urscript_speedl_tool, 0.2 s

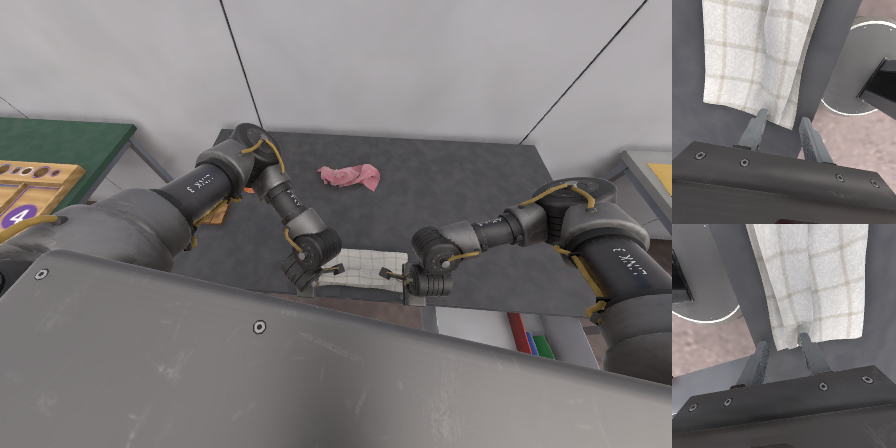R 209 696 177, 1 98 18, 7 -18 98, 45. L -75 695 198, 1 99 17, -7 17 -98, 45. Base. Head 12 60. Camera 1522, 0 87 50, 100 0 0

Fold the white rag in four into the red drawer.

speedl(in_tool([0.000, 0.035, -0.002, 0.13, -0.01, -0.01]), a=5) # right
rq_move(152) # right
speedl(in_tool([0.003, -0.033, -0.002, -0.13, -0.01, 0.00]), a=5) # left
rq_move(150) # left
set_base([0.000, 0.000, 0.00])
set_head([0.00, 0.00])
